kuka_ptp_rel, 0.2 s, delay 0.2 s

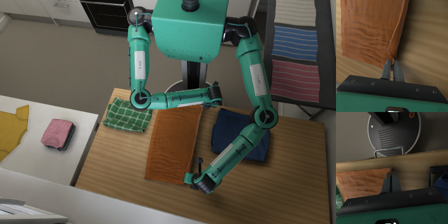R joints 72 -10 -108 101 83 -89 113, 275 123 829, -14 -24 -96, -4 97 -24, 3. L joints 72 23 -88 58 102 -73 31, 703 125 831, -16 -36 -92, -6 93 -36, 8. Torso joints 669. Base. Camera 872 165 1984, -40 -19 -90, -24 97 -9

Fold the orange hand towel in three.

R: PTP_REL {A1 -0.53, A2 -0.85, A3 -0.49, A4 -1.35, A5 -0.22, A6 -0.05, A7 0.01}
R: GRIP(0.0)
L: PTP_REL {A1 -0.95, A2 0.64, A3 0.75, A4 -0.05, A5 0.57, A6 1.03, A7 -1.07}
L: GRIP(8.8)
